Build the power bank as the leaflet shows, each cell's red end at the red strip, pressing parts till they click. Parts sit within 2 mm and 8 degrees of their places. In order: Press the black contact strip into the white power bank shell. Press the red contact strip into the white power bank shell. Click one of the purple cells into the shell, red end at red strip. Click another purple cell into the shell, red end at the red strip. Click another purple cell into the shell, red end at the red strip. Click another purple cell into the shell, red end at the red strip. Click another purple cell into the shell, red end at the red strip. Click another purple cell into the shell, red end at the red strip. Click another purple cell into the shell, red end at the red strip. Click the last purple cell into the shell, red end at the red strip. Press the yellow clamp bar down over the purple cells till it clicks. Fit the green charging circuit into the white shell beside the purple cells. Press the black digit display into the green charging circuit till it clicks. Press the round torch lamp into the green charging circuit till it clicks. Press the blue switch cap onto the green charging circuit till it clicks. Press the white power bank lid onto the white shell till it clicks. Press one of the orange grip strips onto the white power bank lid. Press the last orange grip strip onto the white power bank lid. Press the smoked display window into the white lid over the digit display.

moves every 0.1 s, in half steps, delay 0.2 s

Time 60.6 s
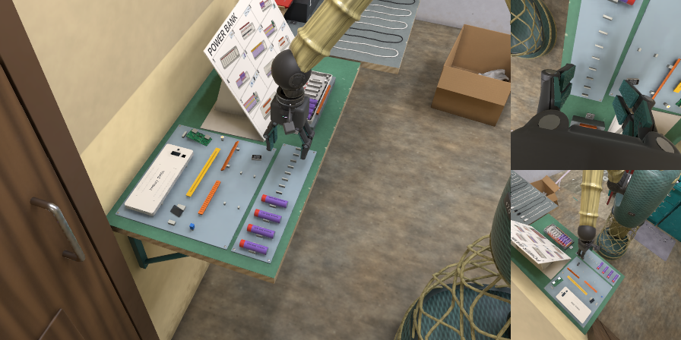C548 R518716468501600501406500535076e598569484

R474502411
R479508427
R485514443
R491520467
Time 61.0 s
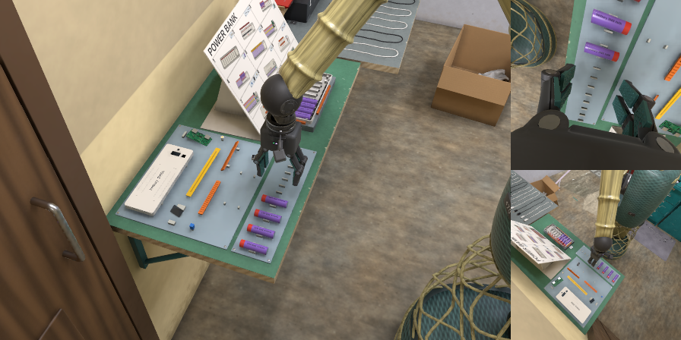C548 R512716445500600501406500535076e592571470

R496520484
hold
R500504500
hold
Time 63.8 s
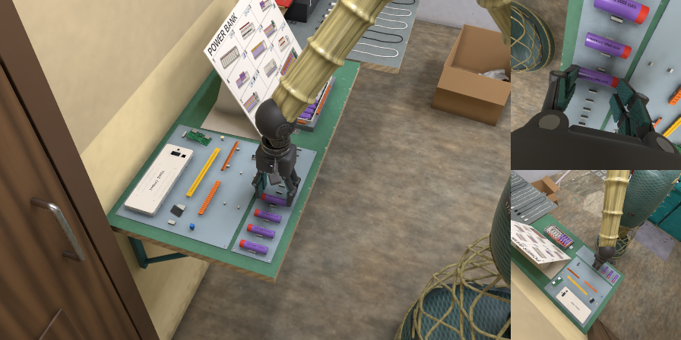C548 R510725438501600500407501535064e585577465

R518462566
R525478587500500500500
R527490597
R528498599
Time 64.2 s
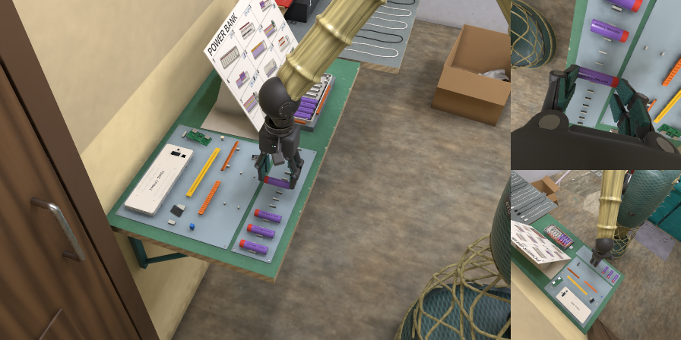C548 R512715446501600500406501535064e592571472

R528500599502500499500e529492551
R528500599
R529498598
R528498601
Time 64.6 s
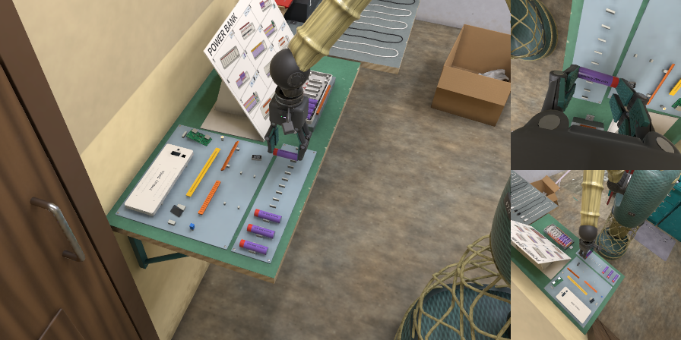C548 R518714465501600499406501535064e599569485

R528498601
R528498599
R528498599
R528498599
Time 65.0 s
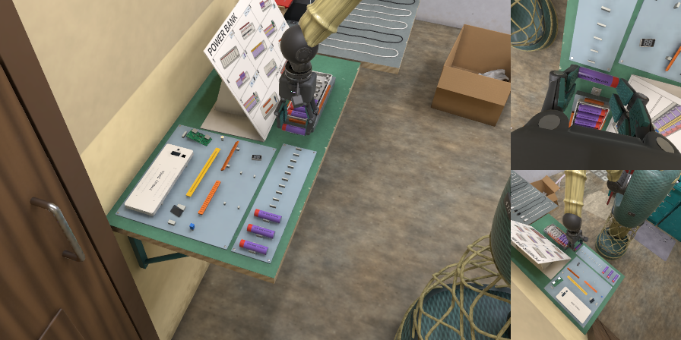C548 R525714490501600499406501535064e607569499

R528500599
R527500593
R524498585
R521500572
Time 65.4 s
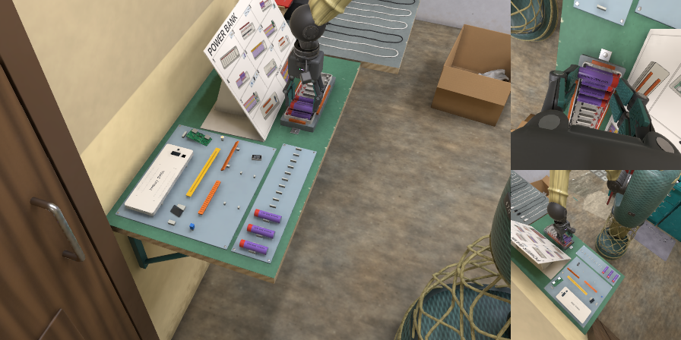C548 R531714512501600499406501535064e615570513

R516502556
R510506539
R505506524
R504504509
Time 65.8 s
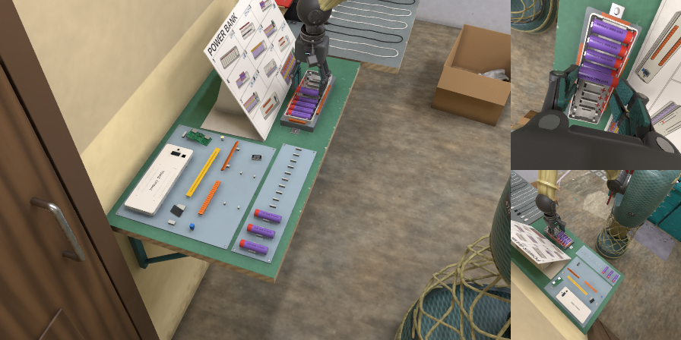C548 R536715528501600499406501535064e622572522

hold
hold
hold
hold
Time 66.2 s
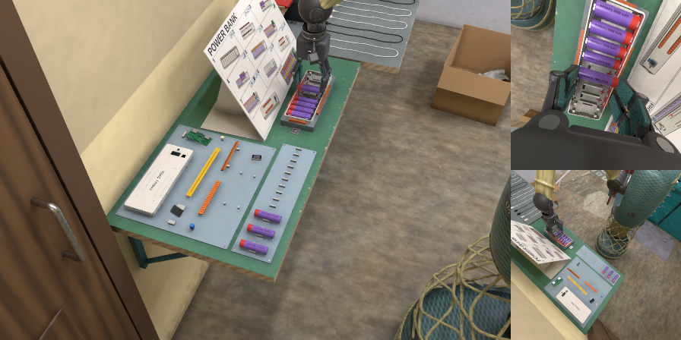C548 R537716531501600500406501535064e622573523

R500500500
R499506498500502500500
R499518498
R497526499
R500524500
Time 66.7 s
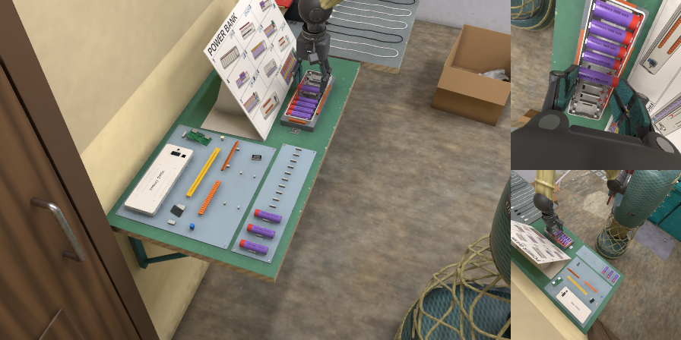C548 R537716531501600500407501536064e621573523

R500518500
R500516500499500498500
R497508499
R499500498
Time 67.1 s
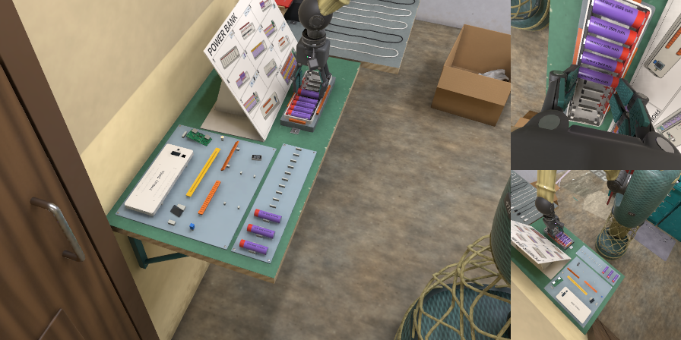C548 R537721531501600500407501536064e618575524

R499502498500500500510
R499502498500500500508
hold
R500498500
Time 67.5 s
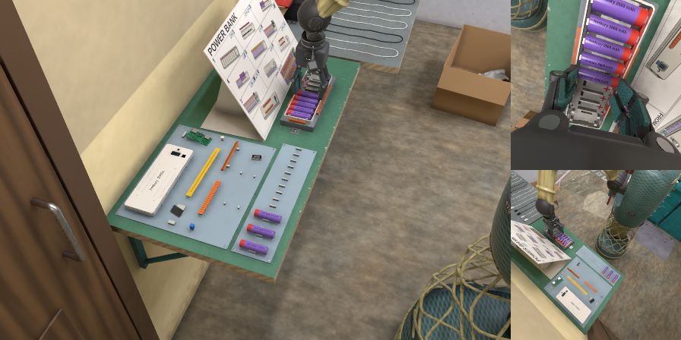C548 R537722531502600500407502536067e618575524

R500494500
R500486500
R501484497
R501486497
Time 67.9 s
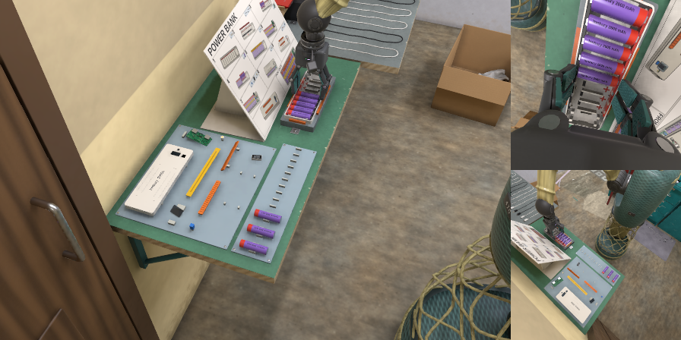C548 R537722531502600499407502536072e618575524

R499492498
hold
hold
R502500499500500500476
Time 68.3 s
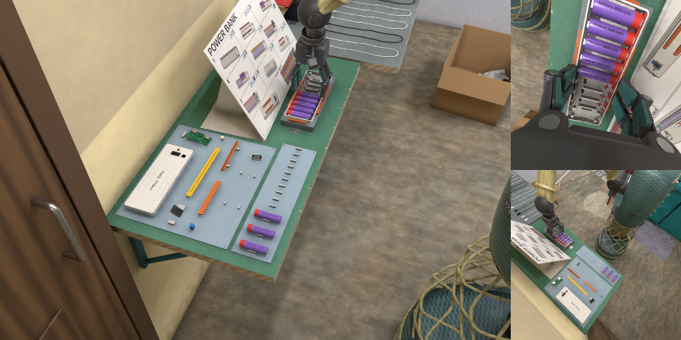C548 R537719531501600500407501536072e619574524

hold
hold
hold
hold
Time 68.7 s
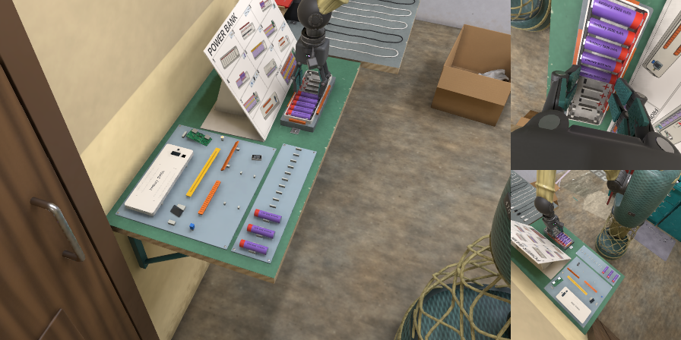C548 R537719531501600499407502536049e619574524

R499506498
R499514498
R500518500
R500522500
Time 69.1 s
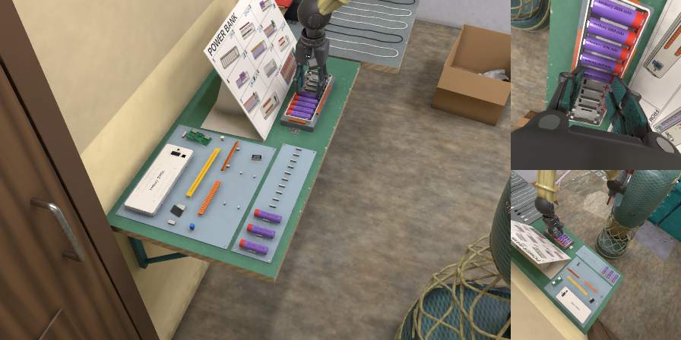C548 R537720531501600499407501536048e619574524

R500524500500500500500
hold
hold
R500504500
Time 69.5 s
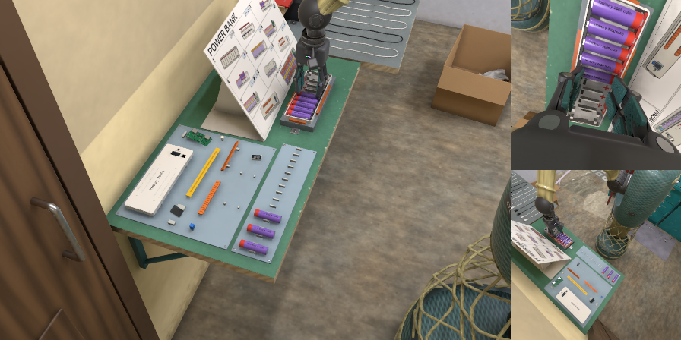C548 R537720531501600499407501536048e619575525

R499488498
R494480481
R490476459502500499528
R483484438
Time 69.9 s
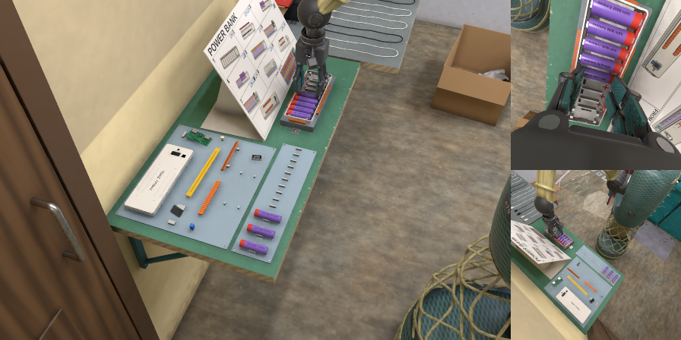C548 R537719530501600499407501536048e620575524

R477494423
R474500409
R473500401
R472498401
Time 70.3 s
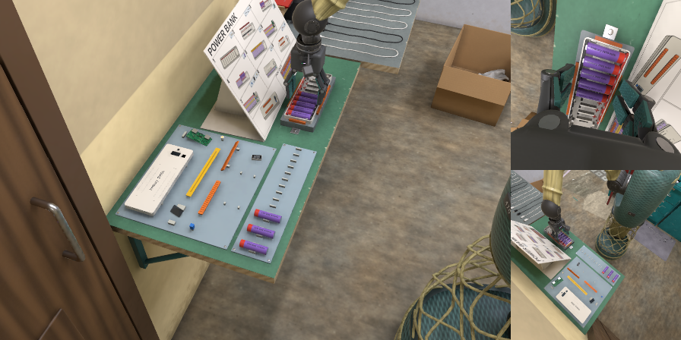C548 R532716516502600500407501536076e616571516

R471500402
R471500404499498503500
R471500402
R472498401
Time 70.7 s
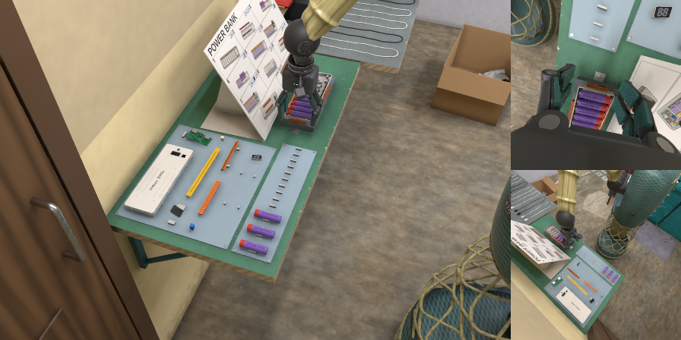C548 R526716495501600500407501536076e608570503

R472498401
R471500404
R471500404
R471500402
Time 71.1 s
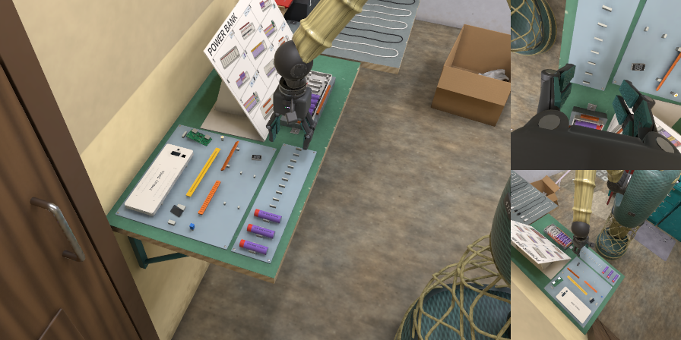C548 R520716473501600501407501536076e600569489

R473500403500498500500
R471498402
R471500404
R474502409
